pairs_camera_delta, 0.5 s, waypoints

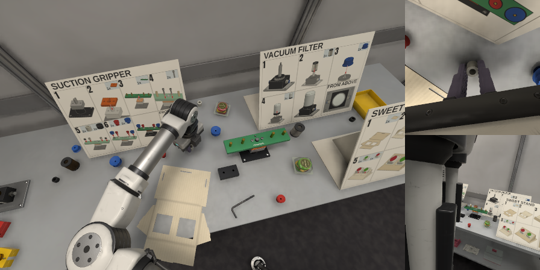R -45 46 709, 3 50 87, 63 -68 37, 19. Base. Camera 655, -4 -49 -87

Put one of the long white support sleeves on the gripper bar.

position x=+6 y=-19 z=-34 rotation rx=+0.0 ry=-0.2 rz=-0.4 grip=-18 | base forward=+0 left=+0 turn_left=+0.0
